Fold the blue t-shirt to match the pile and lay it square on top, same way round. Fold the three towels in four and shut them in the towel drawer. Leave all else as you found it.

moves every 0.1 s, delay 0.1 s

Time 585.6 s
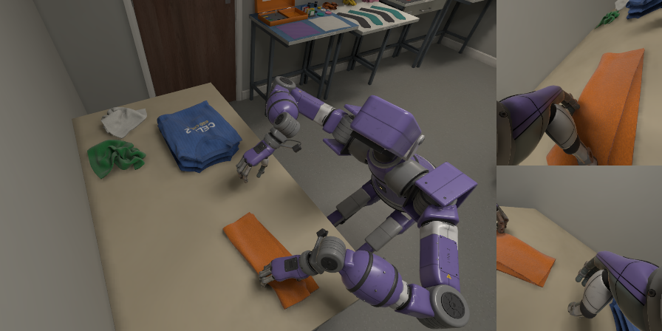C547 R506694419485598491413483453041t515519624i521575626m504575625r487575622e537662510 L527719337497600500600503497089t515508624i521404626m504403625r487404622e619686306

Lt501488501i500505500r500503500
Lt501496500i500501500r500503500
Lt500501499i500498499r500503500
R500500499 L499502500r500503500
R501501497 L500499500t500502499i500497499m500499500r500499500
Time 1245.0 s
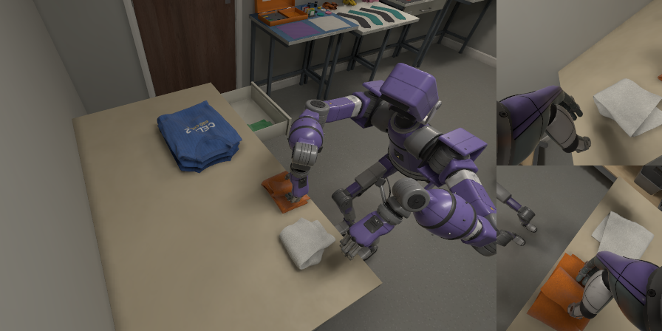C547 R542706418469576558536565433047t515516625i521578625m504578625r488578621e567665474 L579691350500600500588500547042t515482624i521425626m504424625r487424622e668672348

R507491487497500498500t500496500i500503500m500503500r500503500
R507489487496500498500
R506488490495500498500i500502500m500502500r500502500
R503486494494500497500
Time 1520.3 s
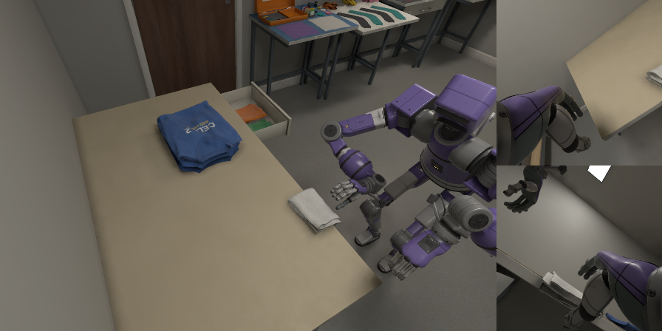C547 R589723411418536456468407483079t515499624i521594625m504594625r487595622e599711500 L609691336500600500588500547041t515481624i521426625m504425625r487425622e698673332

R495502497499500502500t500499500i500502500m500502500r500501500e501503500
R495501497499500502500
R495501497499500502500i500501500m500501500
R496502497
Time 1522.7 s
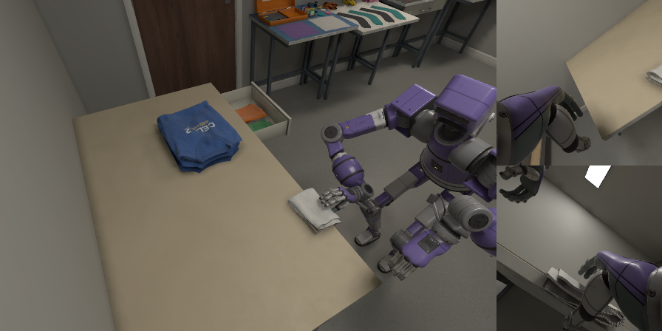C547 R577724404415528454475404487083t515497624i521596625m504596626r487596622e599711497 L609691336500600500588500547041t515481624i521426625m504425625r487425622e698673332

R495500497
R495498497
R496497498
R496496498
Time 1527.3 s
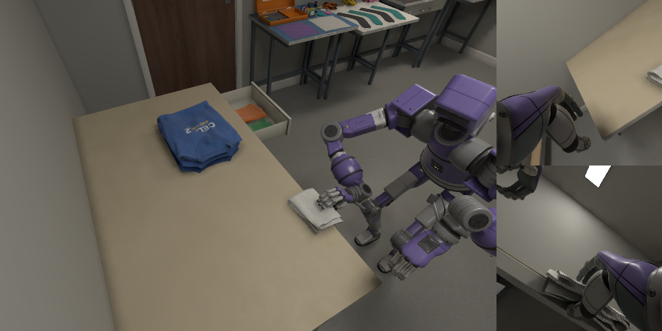C547 R574721402415528454475404487047t515516624i521578626m504579625r487578622e598709496 L609691336500600500588500547041t515481624i521426625m504425625r487425622e698672332

Rt500501500i500499500m500499500r500499500
R501500500t500508499i500495499m500497500r500497500
Rt499498501i500500501m500500501r500499500
Rt500501500i500499500r500498500
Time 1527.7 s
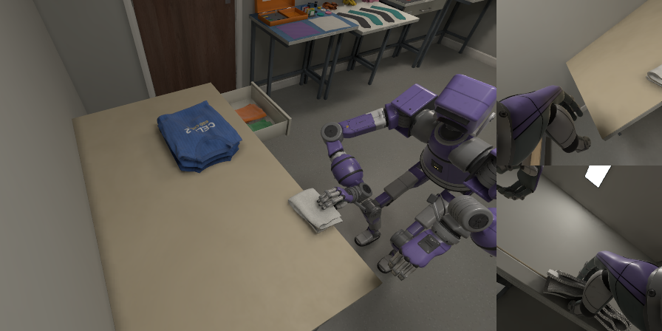C547 R574721402415528455475404487037t515523624i521573625m504577625r487574622e598709496 L609691336500600500588500547041t515481624i521426625m504425625r487425622e698672332

Rt501509498i500494499m500497499r500496500
R500501500t500501500i500498500m500496500r500499500
Rt500498501m500498500r500499500
Rt500505500i500497500m500498500r500497500
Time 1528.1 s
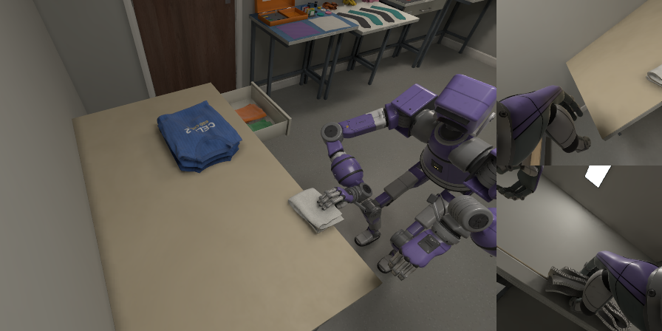C547 R574722402415528455475404487032t515526624i521571625m504574625r487571622e598710496 L609691336500600500588500547041t515481624i521426625m504425625r487425622e698672332

R501500500t501516496i500490498m500496499
Rt502526492i500485496m500492498r500496500
R501500501i500488497r500497500
Rt501510497m500495499r500496500
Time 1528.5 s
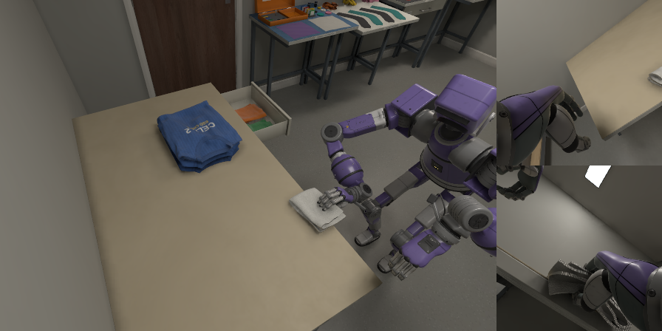C547 R574722402415528454475404487011t516540620i521563624m504568624r488567622e598710496 L609691336500600500588500547041t515481624i521426625m504425625r487425622e698672332

hold
R500501500t501510497i500491498m500496500r500496500
Rt501515494i500488496m500495499
R501501500t501516494i499487496m500494499r500497500
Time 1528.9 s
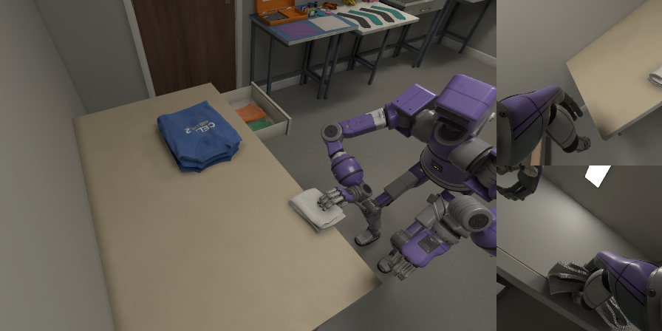C547 R574722403415528454475404487009t516540621i521563624m504566624r487564622e598710496 L609691336500600500588500547041t515481624i521426625m504425625r487425622e698672332

Rt501516493i499486495r500497500
R501501500t501517493i499485496m501494499
Rm501494498r500497499
R501501501i500484495r500496499
Rt502519492m500493498r500496499
hold
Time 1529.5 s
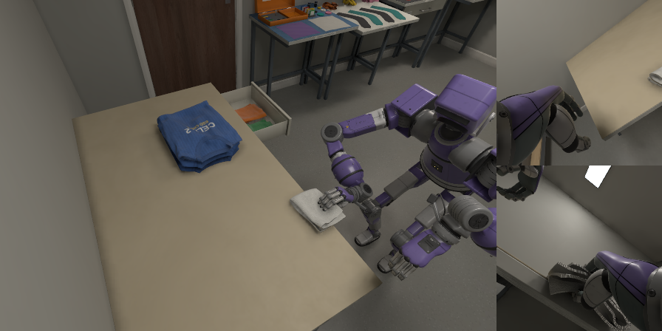C547 R575722403415528454476404487007t517541622i521562625m504564624r487561622e599710496 L609691336500600500588500547041t515481624i521426625m504425625r487425622e698672332

Ri498484494r500496499
R501502500i498483494
Rt501519491m500493497
hold
hold
hold
Rt502520491
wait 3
R500497501501500499500
R500492501502500497500
R500486501502500495500
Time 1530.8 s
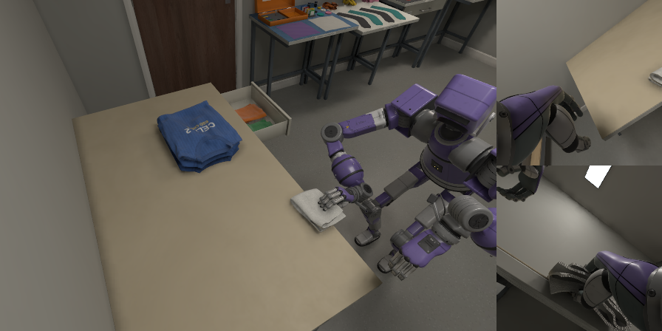C547 R575722403415528455476404486006t516541622i520562625m504563625r487560622e599710497 L609691336500600500588500547041t515481624i521426625m504425625r487425622e698673332

R499481500503500494500e494486504
R497477499505500491500e492481504
R496476499506500489500e492479504
R494476498507500487500
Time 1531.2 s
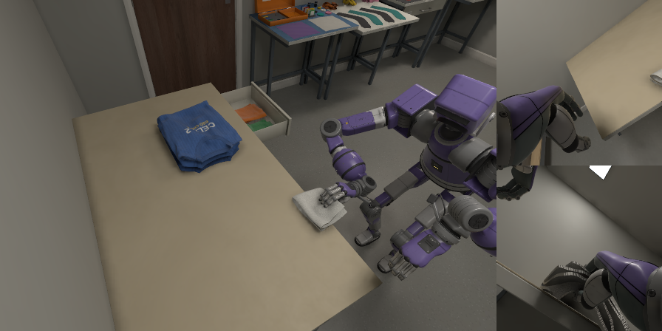C547 R575715403418538456467407482006t516541622i520561625m504563625r487558621e596705498 L609691336500600500588500547041t515481624i521426625m504425625r487425622e698673332

R494478497507500487500i500483494
R493478497507500487500
R494479498507500487500m501493498
R495478499507500487500r500499500e494475500
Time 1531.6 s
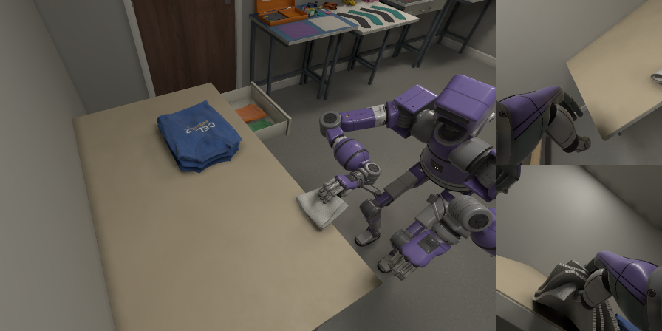C547 R573707402427556461451417473006t517541622i521561625m504563624r487558621e594697499 L609691336500600500588500547041t515481624i521426625m504425625r487425622e698673332

R496478500507500487500
R496478501507500487500t501521490i499483494m500493497
R497479502507500487500r501499500
R497478503507500487500
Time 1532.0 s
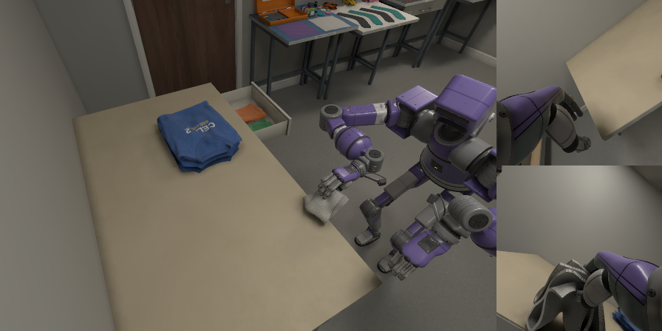C547 R571699402439572467437430466006t517540622i522560625m504562625r487557621e592687499 L609691336500600500588500547041t515481624i521426625m504425625r487425622e698673332

R497477504507500487500t501522490r500499500
R496477505507500487500e499475499
R496479505507500488500r500499500
R496480505506500489500
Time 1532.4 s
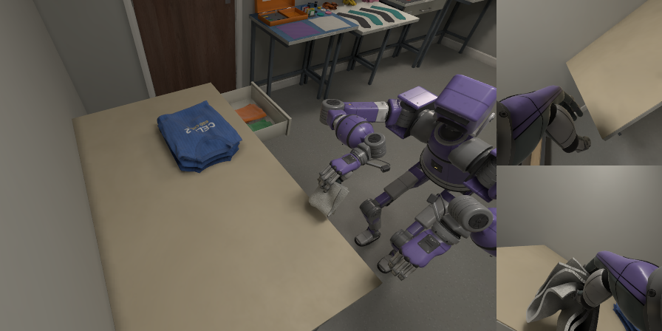C547 R571691404451583473427444461006t517540622i522560625m504562624r487557622e591679498 L609691336500600500588500547041t515481624i521426625m504425625r487425622e698673332

R497484504505500490500
R498488504504500493500
R499491503503500495500
R500495501m500493498
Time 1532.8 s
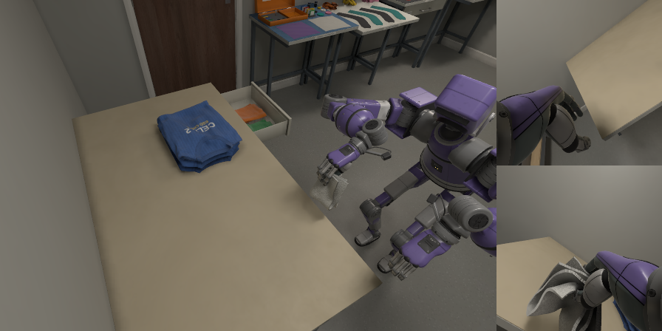C547 R569684406464591480420459457006t517540623i522560625m504561624r488556622e591672497 L609691336500600500588500547041t515481624i521426625m504425625r487425622e698673332

R500498500501500499500
hold
Rt501523490i498483494r500499500
hold
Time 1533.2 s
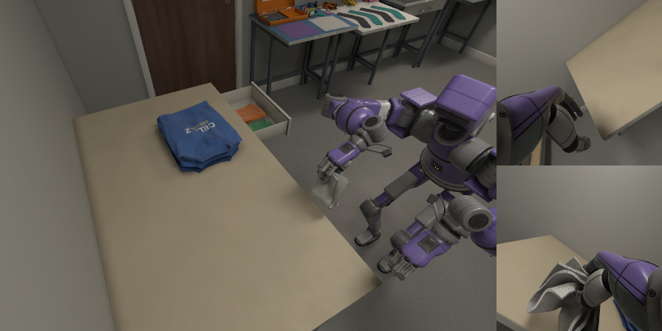C547 R570682407467593483418463456006t517540623i522560625m504561625r488556622e591671497 L609691336500600500588500547041t515481624i521426625m504425625r487425622e698673332

hold
Rt501524489m501493497r500499500
Ri499483493
hold
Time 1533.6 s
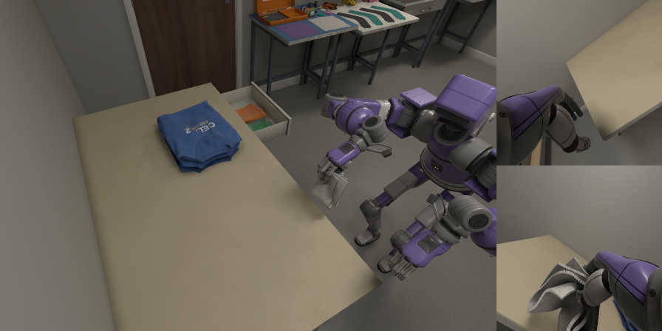C547 R570682407467593483418463456006t517540623i521559626m504561625r487556622e591671497 L609691336500600500588500547041t515481624i521426625m504425625r487425622e698673332

hold
Rt501524489
hold
hold
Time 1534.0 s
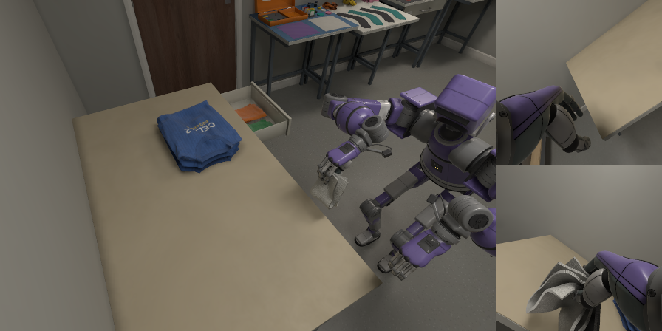C547 R570682407467593483418463456005t518539623i523559626m505561625r487556622e591671497 L609691336500600500588500547041t515481624i521426625m504425625r487425622e698673332

hold
hold
hold
hold
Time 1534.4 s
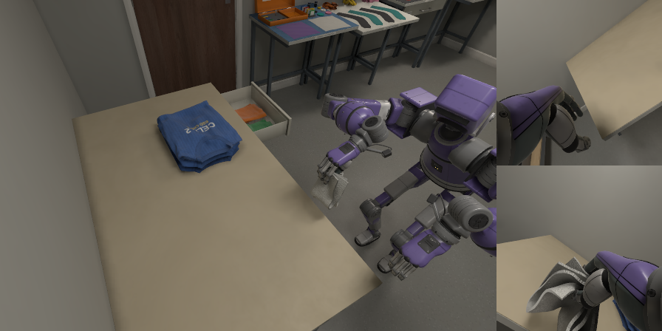C547 R570682407467593483418463456005t518539623i523559626m505561625r487555622e591671497 L609691336500600500588500547041t515481624i521426625m504425625r487425622e698673332

B500498500
B499496500
B499493500
B499492500
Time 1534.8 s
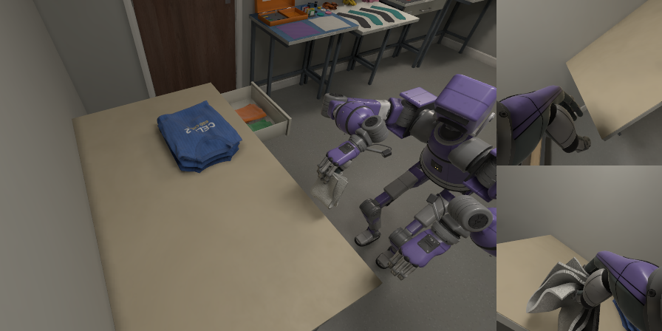C547 R569682407467593483418463456005t518539623i523559626m505561625r487555622e591671497 L609691337500600500588500547041t515481624i521426625m504425625r487425622e698673333

B499490500
B499488500
B498486500
B498484500
